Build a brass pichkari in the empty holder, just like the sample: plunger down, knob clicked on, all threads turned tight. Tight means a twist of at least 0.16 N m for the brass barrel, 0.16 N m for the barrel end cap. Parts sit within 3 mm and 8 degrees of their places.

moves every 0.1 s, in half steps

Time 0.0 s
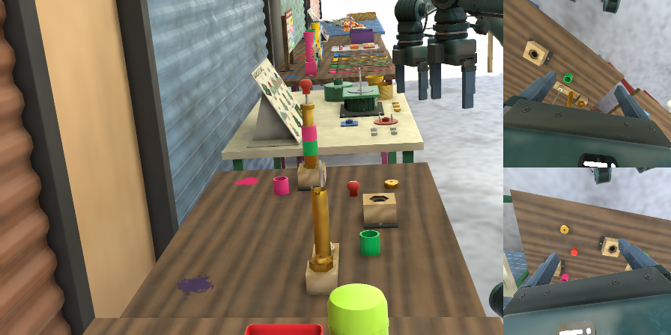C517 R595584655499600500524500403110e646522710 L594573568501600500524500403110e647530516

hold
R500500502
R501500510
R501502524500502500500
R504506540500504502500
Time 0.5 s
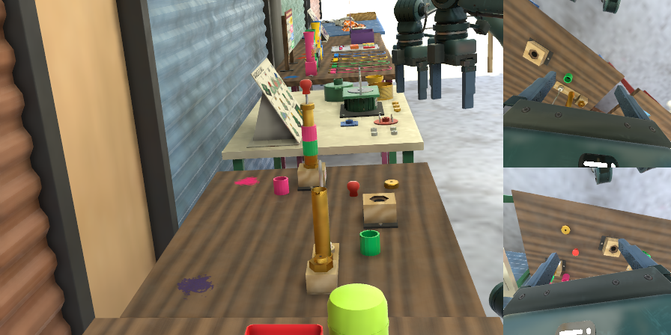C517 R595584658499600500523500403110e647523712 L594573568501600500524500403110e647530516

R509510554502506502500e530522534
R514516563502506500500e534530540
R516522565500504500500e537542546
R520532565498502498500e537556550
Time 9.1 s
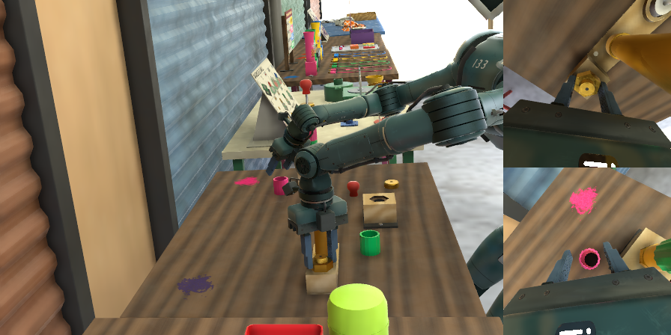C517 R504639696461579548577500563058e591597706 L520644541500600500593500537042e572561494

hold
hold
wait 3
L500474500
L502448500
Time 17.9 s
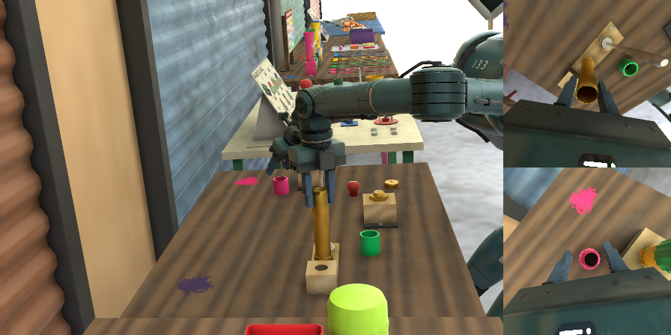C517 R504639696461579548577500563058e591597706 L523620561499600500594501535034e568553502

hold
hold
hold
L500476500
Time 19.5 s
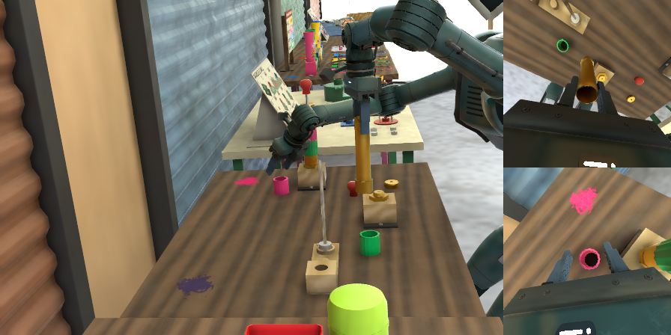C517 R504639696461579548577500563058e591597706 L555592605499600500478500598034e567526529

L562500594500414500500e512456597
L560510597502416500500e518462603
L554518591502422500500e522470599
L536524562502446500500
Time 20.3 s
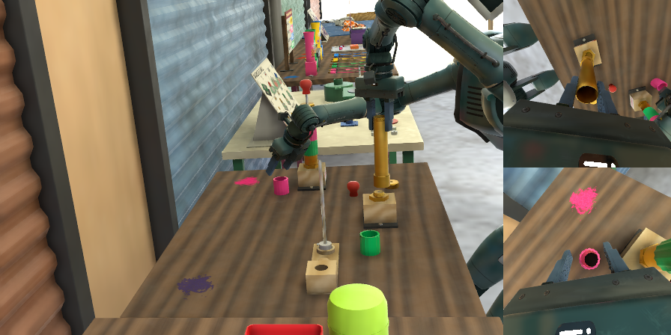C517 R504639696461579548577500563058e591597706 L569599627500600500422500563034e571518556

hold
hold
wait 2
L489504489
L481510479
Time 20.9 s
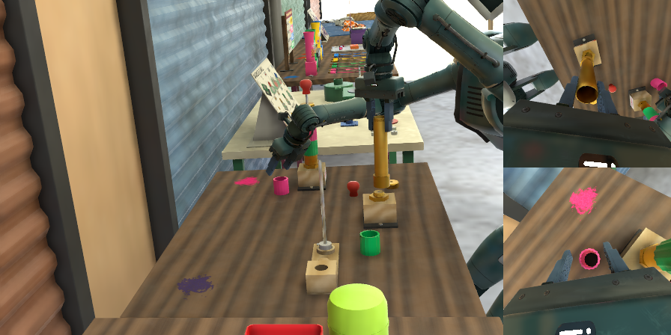C517 R504639696461579548577500563058e591597706 L568599626499600500422499563034e571518555

L485510483
L496506492
L500510498
L500514500
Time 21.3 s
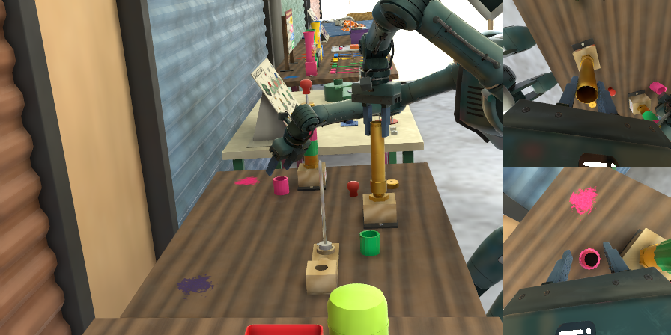C517 R504639696461579548577500563058e591597706 L566602624500600500422499563034e570519553

hold
hold
L500502500
hold
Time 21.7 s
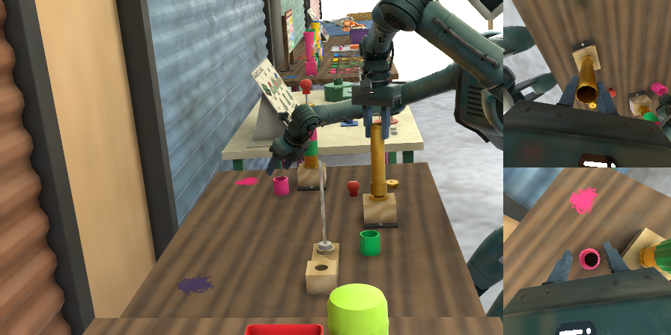C517 R504639696461579548577500563058e591597706 L566603624500600500422500563034e569519554

L500502500500508500500
L500502500500550500500
L500502500498594500500
L500502500498614500500
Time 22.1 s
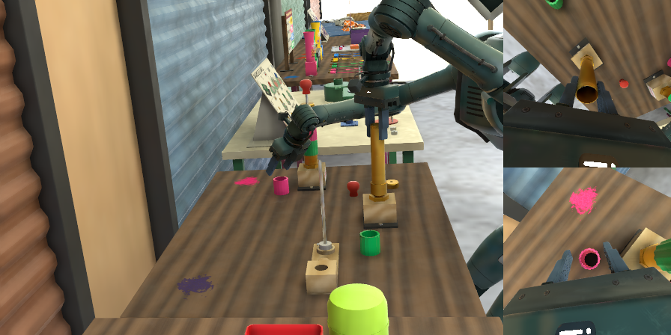C517 R504639696461579548577500563058e591597706 L566603624499600500458500591034e567523553

L500502498498620500500
L500502498498620500500
L500502498498620500500
L500502498498620500500e482532495
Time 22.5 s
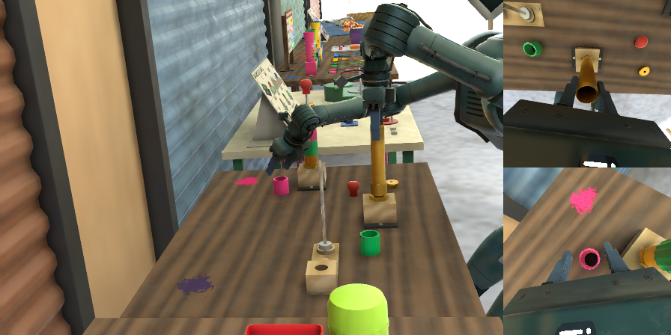C517 R504639696461579548577500563058e591597706 L566603624499600501544500590034e561531550

L500502498498620500500
L500502498496620500500
L500502498496620500500
L500502498496618500500e488526501
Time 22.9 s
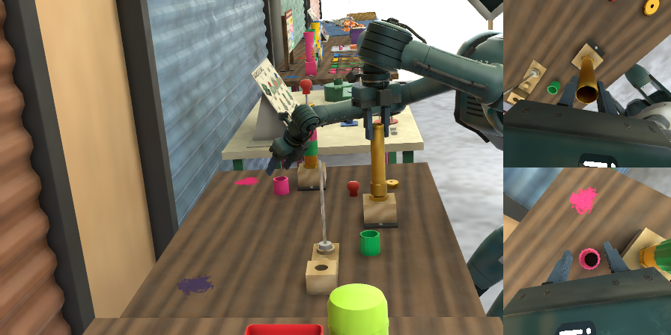C517 R504639696461579548577500563058e591597706 L566603624500600501597500523034e557538549

L500502498496618500500
L498502498496620500500
L498502498498620500500
L498502498498618500500e492522500
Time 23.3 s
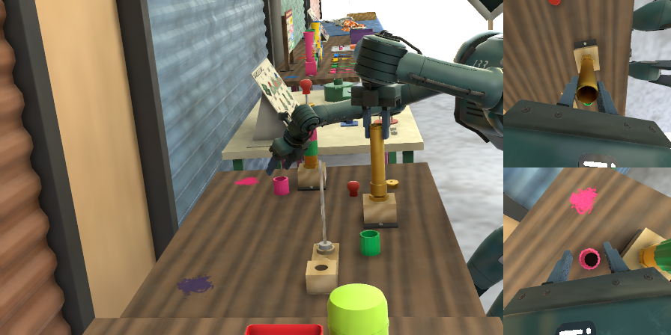C517 R504639696461579548577500563058e591597706 L566603624500600501579500439034e555544549

L500502500498618502500
L500502500498620502500
L500502500498620500500
L498502498498620500500
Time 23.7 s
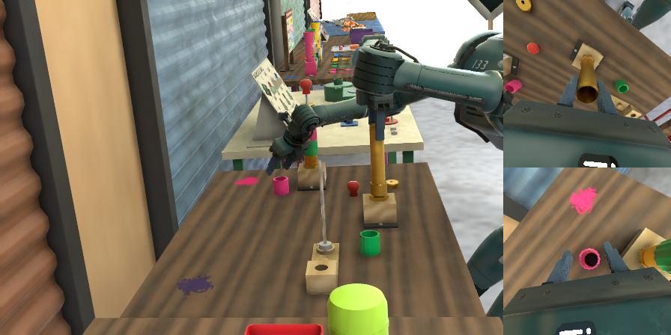C517 R504639696461579548577500563058e591597706 L566603624500600501504501400034e553549549

L500502498498620500500e496516504
L500502498498618502500
L500502500496618502500
L498502500496620502500
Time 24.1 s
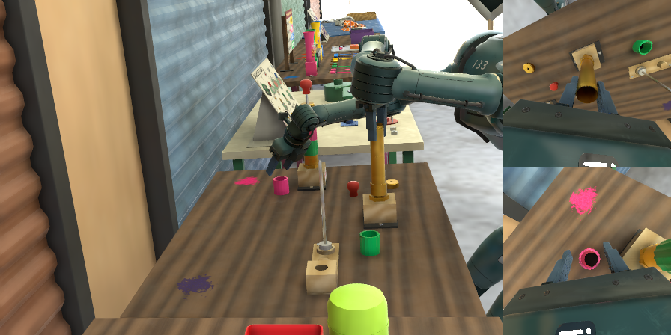C517 R504639696461579548577500563058e591597706 L566603624500600501425501434034e552553549

L498504498496612502511
L500504498498570502500
hold
hold
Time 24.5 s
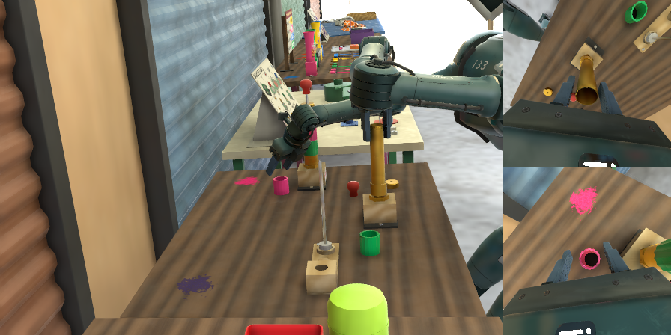C517 R504639696461579548577500563058e591597706 L566604624500600500404500471045e552556550

L500498500498500500500
hold
L500500500500500500500
hold
hold
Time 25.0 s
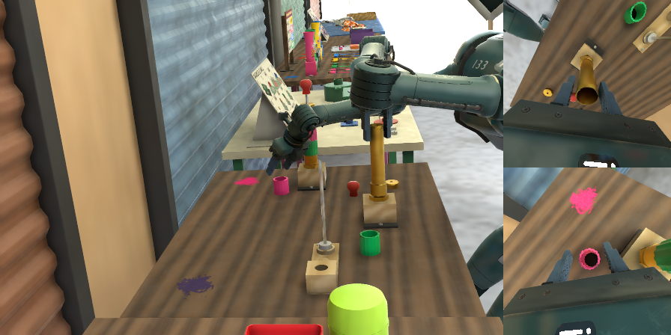C517 R504639696461579548577500563058e591597706 L566604624500600500404500471045e552556550

L500500500500452500500
L500500500502404500500e504480498
L500500500502384500500
L500500500502384500500
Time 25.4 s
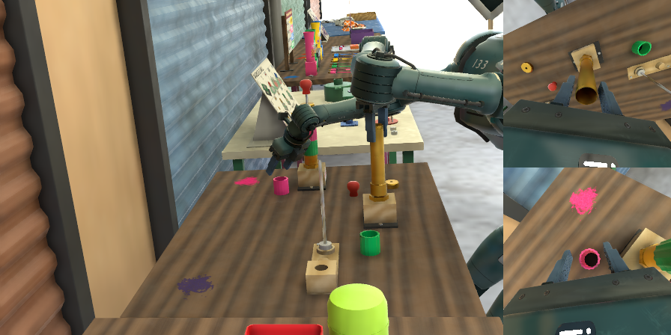C517 R504639696461579548577500563058e591597706 L566604624500600500443500418045e552553550

L500500500502382500500
L500500500502382500500
L500500500502384500500e506478498
L500500500502384500500
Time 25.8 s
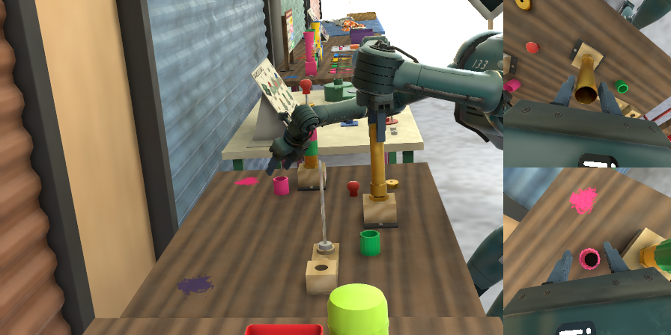C517 R504639696461579548577500563058e591597706 L566604624500600500525500403045e553549549

L500500500502384500500
L500500500502384500500e508474500
L500500500502384500500
L500500500502384500500
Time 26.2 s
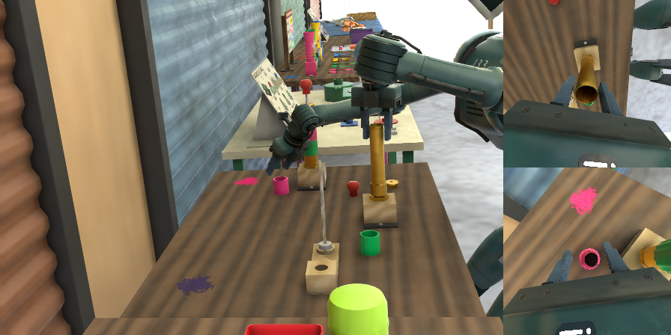C517 R504639696461579548577500563058e591597706 L566604624499600500590501457045e555544549

L500500500502384498500e510476501
L500500500502384500500
L500500500500384500500
L500500500500384500500
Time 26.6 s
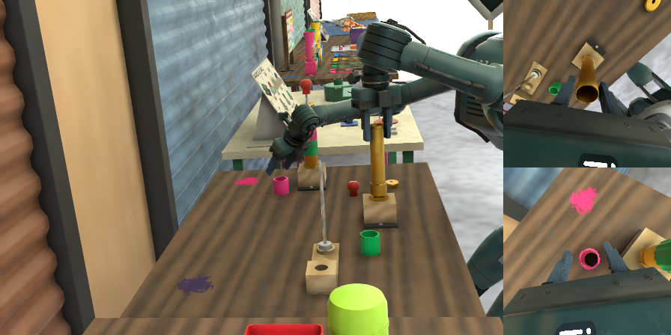C517 R504639696461579548577500563058e591597706 L566604624500600500591500540045e557538550

L500500500502384500500e516466503
L500500500502384500500
L502498500502382500500
L502500500502382500500
